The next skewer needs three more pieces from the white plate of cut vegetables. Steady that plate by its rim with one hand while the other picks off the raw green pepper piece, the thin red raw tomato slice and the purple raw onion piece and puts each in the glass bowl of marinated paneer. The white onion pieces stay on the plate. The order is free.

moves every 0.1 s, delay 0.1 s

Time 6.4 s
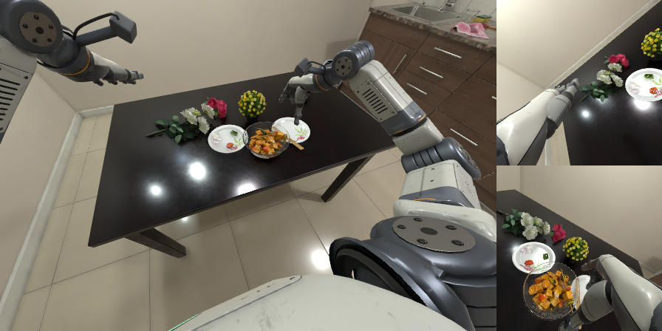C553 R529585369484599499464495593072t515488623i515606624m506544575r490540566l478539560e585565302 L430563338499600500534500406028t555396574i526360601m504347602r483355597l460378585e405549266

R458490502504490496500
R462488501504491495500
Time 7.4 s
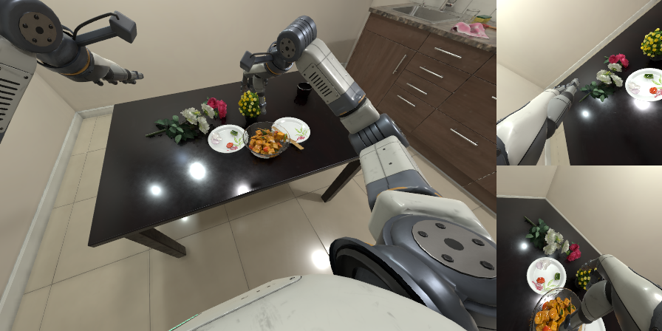C555 R506579369495600506445492583072t515488623i515606624m506544575r490540566l478539560e571566312 L432565336499600500535500406028t555396574i526360601m504347602r483355597l460378585e408551264

Rt500501500i500499500
R495499503500499500500t500512501i500489501 L504504503501500500500
R486499508501497500500t500512501i500487501 L511509508502501500500
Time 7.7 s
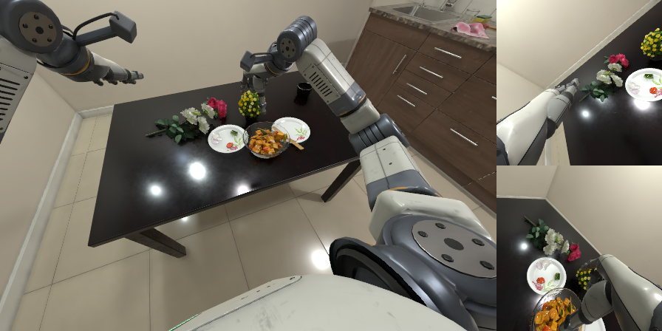C555 R505579369495600506444492583066t515492624i515601625m506544575r490540566l478539560e570566313 L432566337499600500535500406028t555396574i526360601m504347602r483355597l460378585e408551264

R475498515502495501500t500513499i500485495e480494509 L521517514503503501500
R465497521502493502500t500511493i500486487 L530524520506504502500
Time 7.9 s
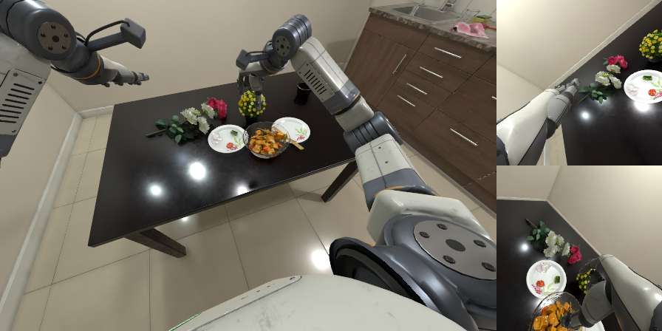C555 R500579373494600507441491581051t515501624i515590624m506544575r490540566l478539560e566564315 L436569340499600502533503406028t555396574i526360601m504347602r483355597l460378585e410553266

R459497524502492502500t500513485i500487483 L534529523507505502500
R455498526503490502500t501511485i501490489 L536532525508505502500
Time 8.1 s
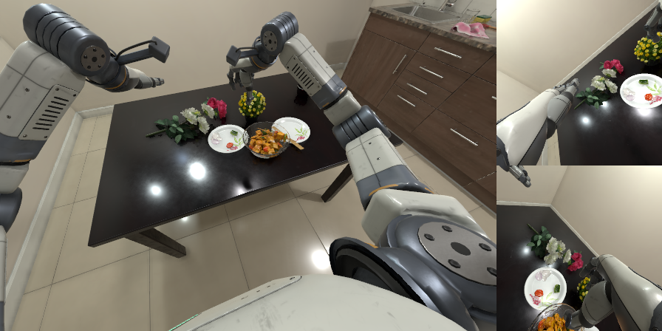C553 R489576379492599507437490577036t515510617i515580612m506544575r490540566l478539560e555560318 L442573346497600508529508405028t555396574i526360601m504347602r483355597l460378585e411555271

R456501525504490502500t501509489i501497495 L535533524509505502500
R458505524504491502500t500505495i500498499 L535536523509506502500
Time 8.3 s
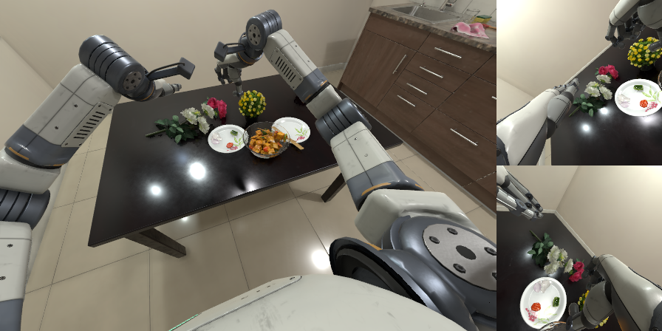C555 R481578383490599508431487571028t516516608i516576608m506544575r490540566l478539560e547560319 L452583350496599514525515404028t555396574i526360601m504347602r483355597l460378585e417561272

R465511521503493502500i500499500 L529538520508505501500
R474516516503494502500t500501500 L524540516507504501500
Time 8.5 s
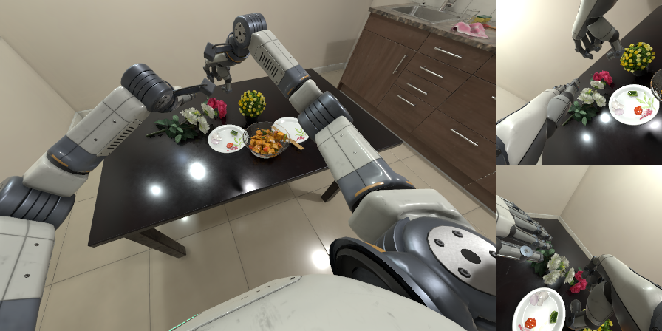C555 R473580387489599509427486567026t516519606i516575608m506544575r490540566l478539560e538557319 L458591355496598520521520404028t555396574i526360601m504347602r483355597l460378585e421566273

R483519511503496502500 L517537511506503501500e509518499
R492520506502498501500 L508529506504502501500
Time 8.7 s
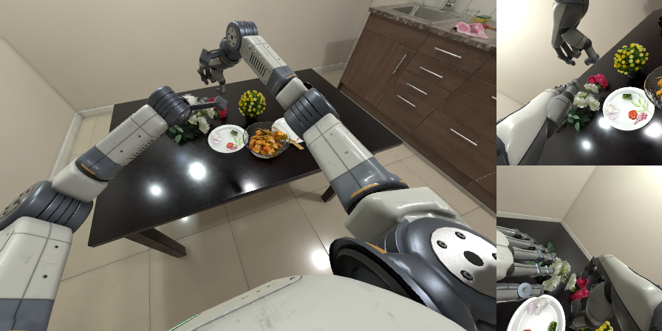C555 R469584390487599510425484564025t516519606i516575608m506544575r490540566l478539560e533556318 L463599358495597524518525405028t555396574i526360601m504347602r483355597l460378585e423570273

R497515502 L502518502
R500507501 L500507500
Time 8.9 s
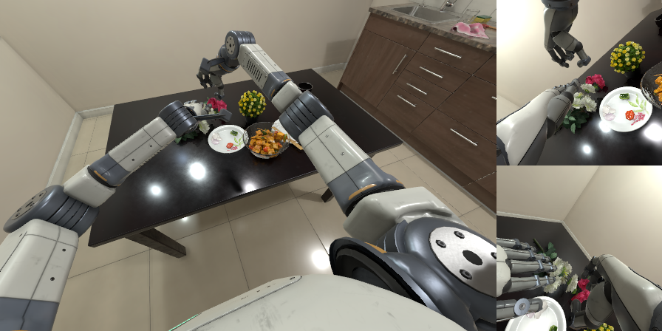C555 R468588390487599511424483563025t516519607i516575608m506544575r490540566l478539560e532558318 L463603358495597526517526405028t555396574i526360601m504347602r483355597l460378585e423573272

hold
hold
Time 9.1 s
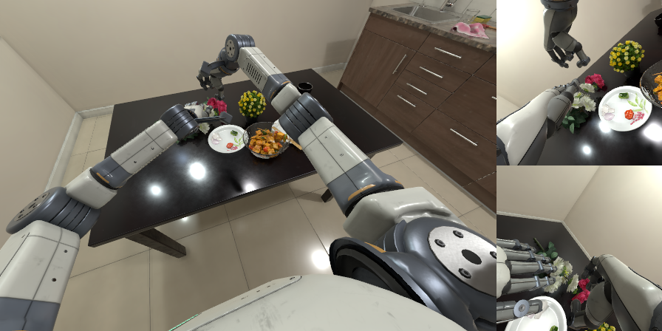C555 R468589390487599511424483563025t516519607i516575608m506544575r490540566l478539560e532558318 L463604358495596526517526405028t555396574i526360601m504347602r483355597l460378585e423573272

R500500500
R500502500 L500502500
R500506500e500505500 L500506500e499505500
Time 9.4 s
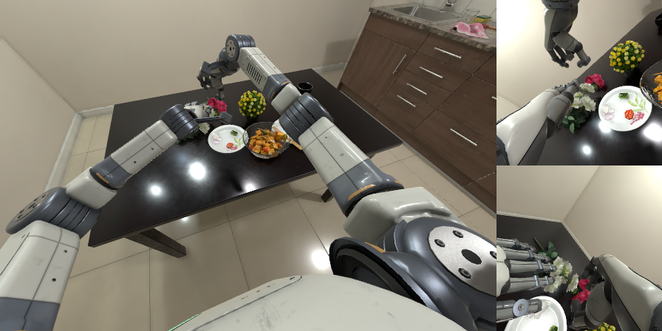C555 R468589390487599511424483563025t516519607i516575608m506544575r490540566l478539560e532558318 L463604358495597526517526405028t555396574i526360601m504347602r483355597l460378585e423573272

R500511500e500511500 L500512500e499512500
R500516500e500517500 L499517500e499518500
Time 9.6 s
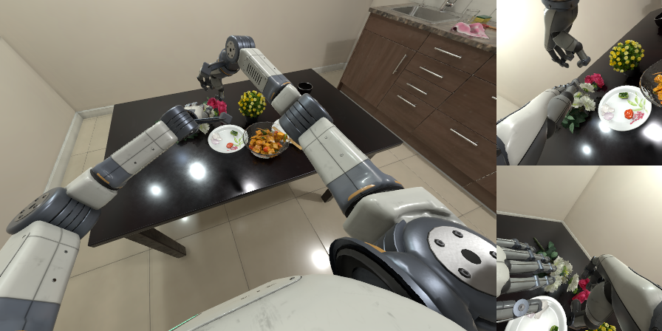C555 R468591390487599511424483563025t516519607i516575608m506544575r490540566l478539560e532560318 L463606358495597526517526405028t555396574i526360601m504347602r483355597l460378585e423575272

R500521500e500520500 L500521500e500521500
R500526500e500523500 L500526500e500523499
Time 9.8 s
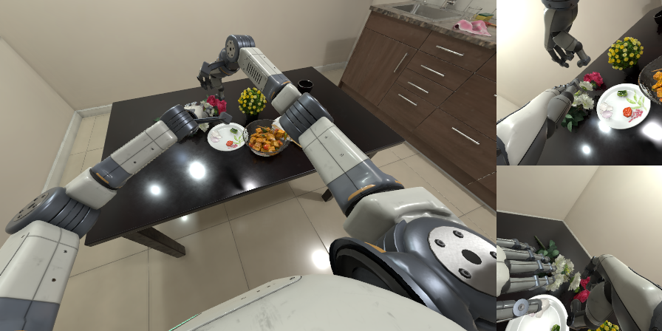C553 R466586393487599511425483564025t516519607i516575608m506544575r490540566l478539560e529556320 L461601361495597526517526405028t555396574i526359601m504347602r483355597l460378585e420571275

R500524500e500522500 L500524500e500522500
R500522500e500522500 L500522500e500522500
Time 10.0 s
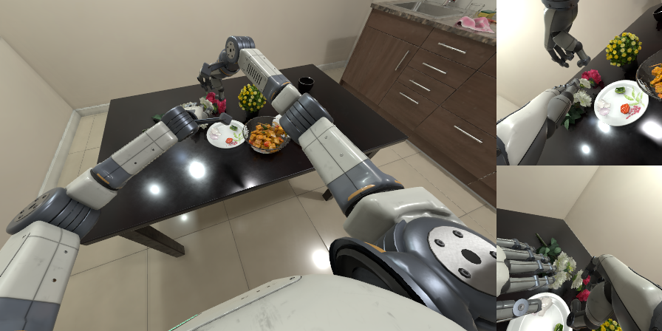C554 R463587393487599511425483565025t516519607i516575608m506544575r490540566l478539560e526557319 L458602361496597526515526405028t555396574i526359601m504347602r483355597l460378585e416571275

R500520500e500521500 L500520500e500521500
R500521500e499521500 L500521500e500521500
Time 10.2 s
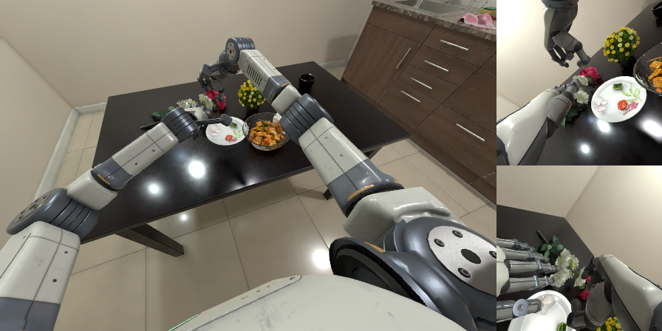C555 R463592385487599511424483563025t516519607i516575608m506544575r490540566l478539560e527561312 L458607353495597526518526405028t555396574i526359601m504347602r483355597l460378585e419576266

R499521500e499521500 L500521500e500521500
R500522499e500521500 L500521500e500521500
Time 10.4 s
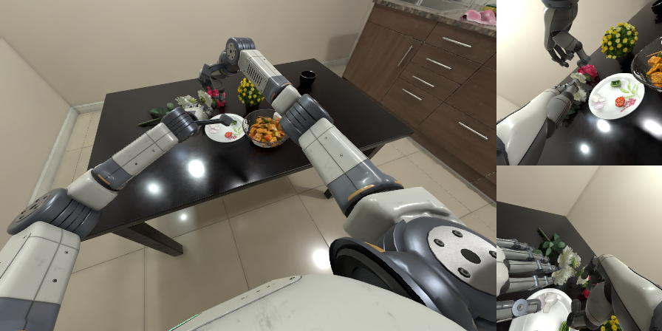C555 R462589388487599511425483564025t516519607i516575608m506544575r490540566l478539560e524559314 L456604356496597526515526405028t555396574i526359601m504347602r483355597l460378585e415574270

R500518500e500518500 L500518500e500519500
R500518500e500518500 L500518500e500518500
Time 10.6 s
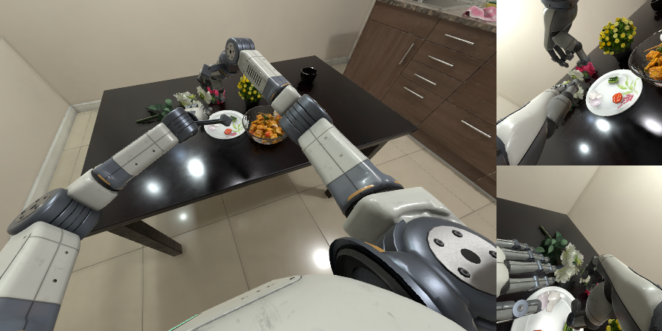C554 R465590395487599511424483563025t516519607i516575608m506544575r490540566l478539560e529559322 L460605363495597526517526405028t555396574i526359601m504347602r483355597l460378585e420574277

R500518500500499500500e500518500 L500518500e500518500
R500520500e500519500 L500519500e500519500
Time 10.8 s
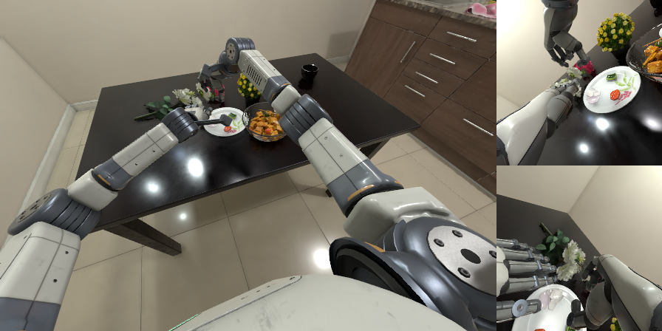C555 R468590390487599511425483564025t516519607i516575608m506544575r490540566l478539560e531559317 L463605358496597526516526405028t555396574i526359601m504347602r483355597l460378585e422574273

R500519500e500519500 L500519500e500519500
R500519500e500520500 L500519500e500519500
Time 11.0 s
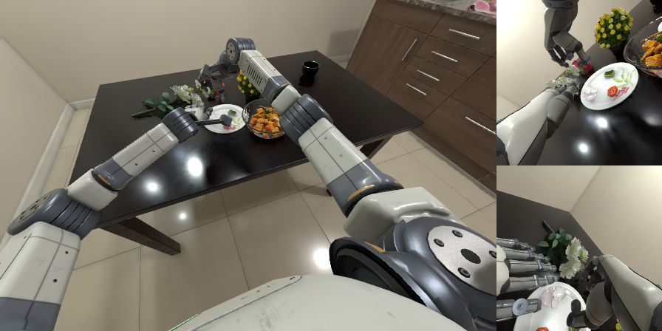C554 R467590390487599511424483563025t516519607i516575608m506544575r490540566l478539560e531559317 L462605358495597526517526405028t555396574i526359601m504347602r483355597l460378585e422574272

R500519500e500519500 L500519500e500519500
R500519500e500519500 L500518500e500519500
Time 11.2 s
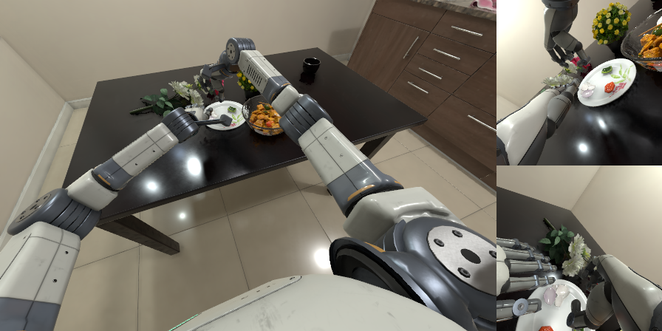C554 R463589391487599511424483562025t516519607i516575608m506544575r490540566l478539560e527558318 L458604359495597526517526405028t555396574i526359601m504347602r483355597l460378585e418573273

R500518500e500519500 L500518500e500519500
R500518500e500519500 L500518500e500519501
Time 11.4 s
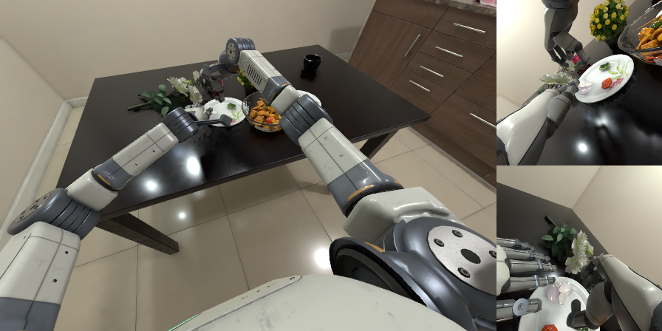C554 R463592392487599511424483563025t516519607i516575608m506544575r490540566l478539560e526561319 L458607360495597526516526405028t555396574i526359600m504347602r483355597l460378585e417576275

R500514500e500517501 L500514500e500517501
R500509500e500512500 L500510500e500512501
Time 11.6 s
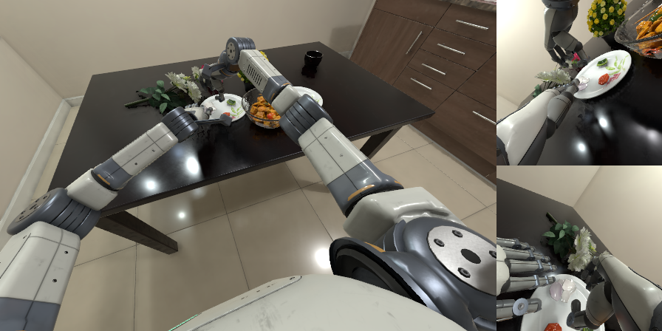C554 R469591388487599511424483563025t516519607i516575608m506544575r490540566l478539560e532560315 L463606356495597526516526405028t555396574i526359600m504347602r483355597l460378585e423575270

R500503500
hold
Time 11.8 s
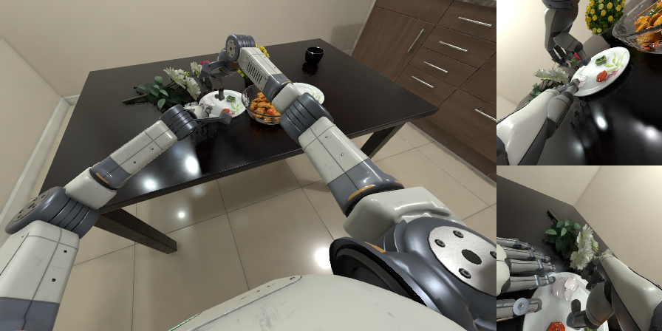C554 R469584391487599511424483563025t516519607i516575608m506544575r490540566l478539560e532554318 L463600359495597526516526405029t555396574i526359600m504347602r483355597l460378585e423569273

hold
hold
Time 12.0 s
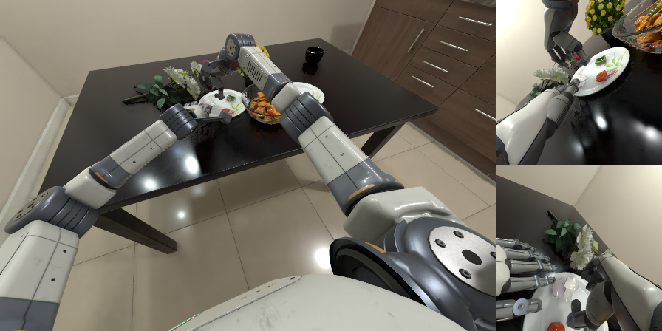C554 R465585390487599511425483564025t516519607i516575608m506544575r490540566l478539560e528554317 L460600358496596526516526405029t555396574i526359600m504347602r483355597l460378585e419569273

hold
L500501500
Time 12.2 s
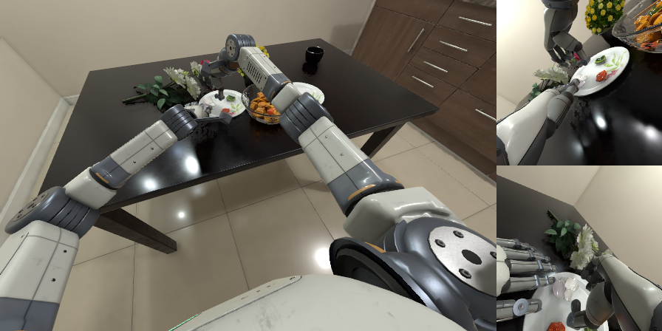C554 R465585390487599511425483564025t516519607i516575608m506544575r490540566l478539560e528554317 L460600358496597526516526405029t555396574i526359600m504347602r483355597l460378585e419569273

L500502500
L500504500i500497496
L501505499
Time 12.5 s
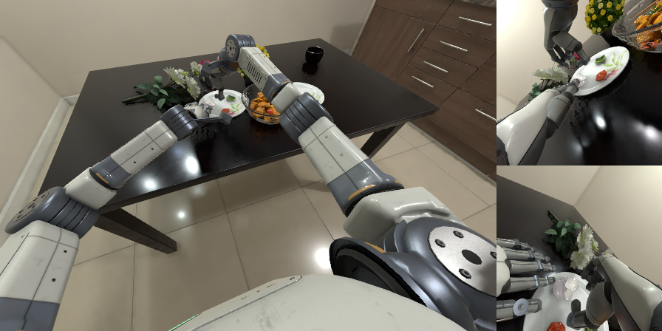C554 R465585390487599511425483564025t516519607i516575608m506544575r490540566l478539560e528554317 L460601358496597526516526405029t555396574i526359600m504347602r483355597l460378585e419570273

L501505499
L501504499
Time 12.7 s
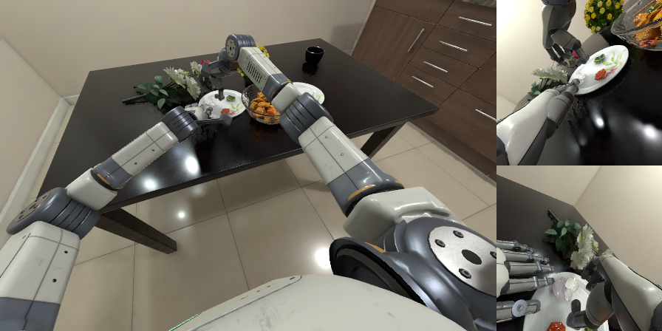C554 R465585390487599511425483564025t516519607i516575608m506544575r490540566l478539560e528554317 L460602358496597526516526405029t555396574i526359600m504347602r483355597l460378585e419570272

L500504500
L500504500
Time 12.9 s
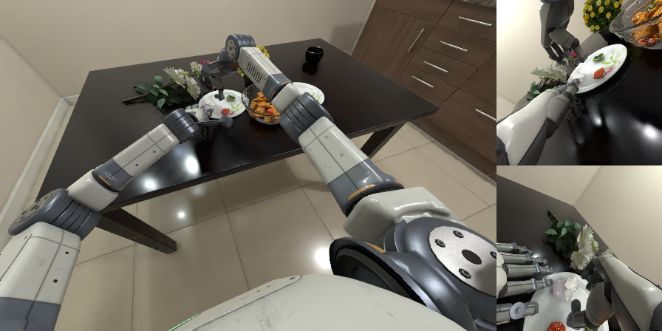C554 R465585390487599511425483564025t516519607i516575608m506544575r490540566l478539560e528554317 L460603358496597526516526405029t555396574i526359600m504347602r483355597l460378585e419571272

L501504499
L501504499
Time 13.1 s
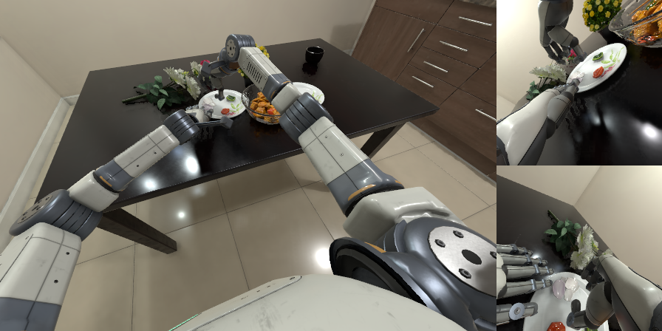C554 R465585390487599511425483564025t516519607i516575608m506544575r490540566l478539560e528554317 L460604358496597526516526405029t555396574i526359600m504347602r483355597l460378585e419571272

L500504500
L500504500
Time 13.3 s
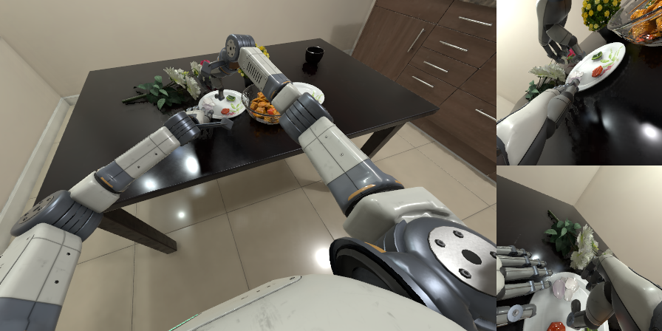C554 R465585390487599511425483564025t516519607i516575608m506544575r490540566l478539560e528554317 L461605358496597526516526405029t555396574i526359600m504347602r483355597l460378585e419572272

L500504500
L500504500i501498497
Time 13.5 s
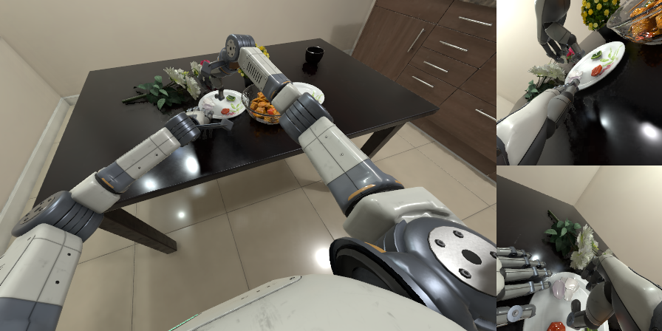C554 R465585390487599511425483564025t516519607i516575608m506544575r490540566l478539560e528554317 L461605358496596526516526405029t555396574i526358599m504347602r483355597l460378585e419572272

L500499500
Li501498497
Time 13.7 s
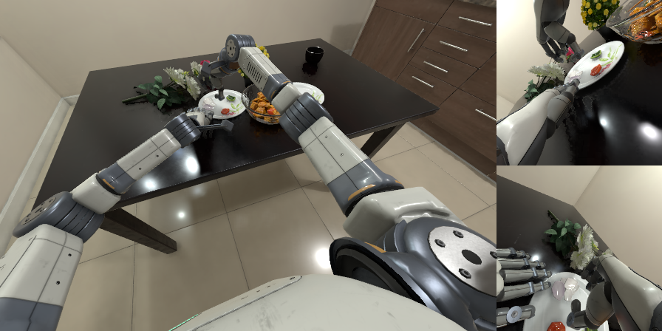C554 R465585390487599511425483564025t516519607i516575608m506544575r490540566l478539560e528554317 L461606358496596526516527405029t555396574i526358599m504347602r483355597l460378585e419572272

hold
hold
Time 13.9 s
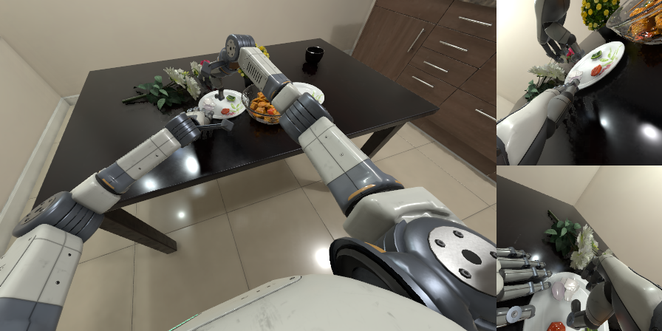C554 R465585390487599511425483564025t516519607i516575608m506544575r490540566l478539560e528554317 L461605358496596526516526405029t555396574i526358599m504347602r483355597l460378585e419572272

Li501497496
Li501497495
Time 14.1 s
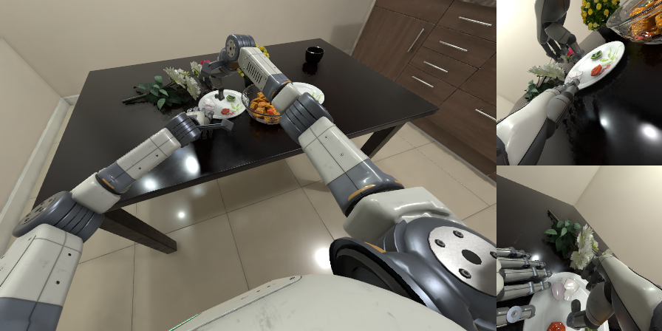C554 R465585390487599511425483564025t516519607i516575608m506544575r490540566l478539560e528554317 L461605358496597526516526405029t555396574i527358599m504347602r483355597l460378585e419572272

L500501500
Li500497497
L499502500
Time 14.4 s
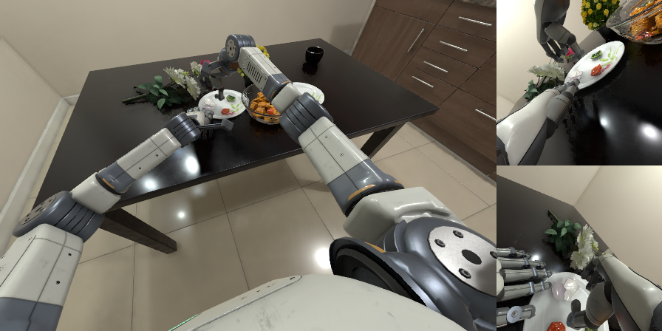C554 R465585390487599511425483564025t516519607i516575608m506544575r490540566l478539560e528554317 L461605358496597526516526405030t555396574i527357598m504347602r483355597l460378585e419572272

hold
hold
